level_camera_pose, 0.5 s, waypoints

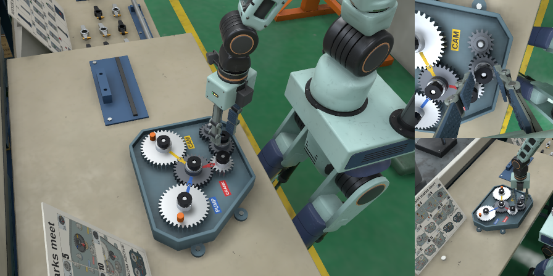R 90 726 652, 0 100 1, 71 0 70, 40. Base. Camera 828, 5 75 65, 100 -7 0
R522682413500600501571500570040 B500500500

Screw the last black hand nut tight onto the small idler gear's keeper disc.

R522682413500600501571500570018
